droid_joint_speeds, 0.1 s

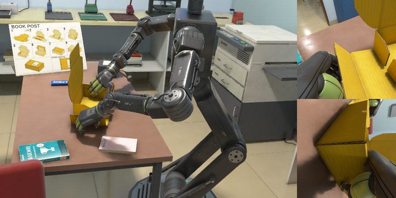R joints 67 48 -109 105 -4 -12 23, 472 -90 24, 66 10 -75, -5 99 9, 4, tips 14 39 122, 19 57 124, 4 58 124, -13 60 122, -28 62 109. L joints 9 67 -39 114 41 -34 65, 418 254 26, 3 -46 -88, -99 -12 3, 32, tips 15 -24 124, 22 -70 125, 4 -70 126, -12 -71 122, -28 -73 109. Torso joints 433. Base. Camera 138 1578 762, 3 -91 -40, -100 -6 8

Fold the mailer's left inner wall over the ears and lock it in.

[0.00, 0.00, 0.00, 0.00, 0.00, 0.00, 0.00, 1.00, 0.000, 0.000, 0.000, 0.000, 0.000, 0.000, 0.000, 0.000, 0.000, 0.000, 0.000, 0.000, 0.000, 0.000, 0.000, 0.07, 0.07, 0.01, 0.18, -0.07, -0.15, 0.09, 0.67, 0.000, 0.000, 0.000, 0.000, 0.000, 0.000, 0.000, 0.000, 0.000, 0.000, 0.000, 0.000, 0.000, 0.000, 0.000, -0.001, 0.000, 0.000, 0.00]
